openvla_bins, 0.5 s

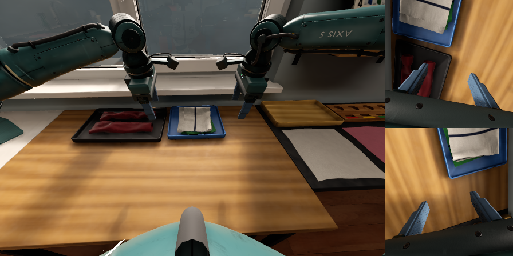R 152 -74 471, -5 62 79, -4 -79 62, 78. L -126 -69 463, 4 61 79, 4 79 -61, 76. Base. Head 0 41. Camera 445, 0 -75 -66

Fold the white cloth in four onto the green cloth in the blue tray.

156 158 81 123 135 127 255 95 157 83 123 126 133 255 128 128 128 128 128
